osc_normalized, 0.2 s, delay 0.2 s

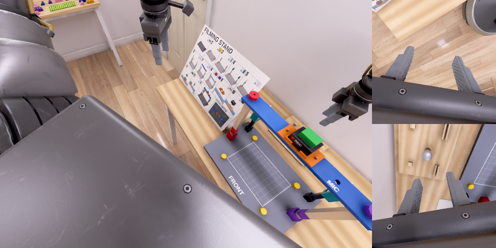R 641 -181 176, -1 5 -100, -100 -1 1, 41. L 430 377 314, 0 0 -100, -92 -39 -1, 64. Base. Camera 105 40 635, 41 30 -86, 59 -81 0

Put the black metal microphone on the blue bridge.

[0.010, -0.010, -0.137, -0.009, -0.004, 0.041, 0.26, 0.000, 0.000, 0.000, 0.000, 0.000, 0.000, -0.17, 0.000, 0.000, 0.000]
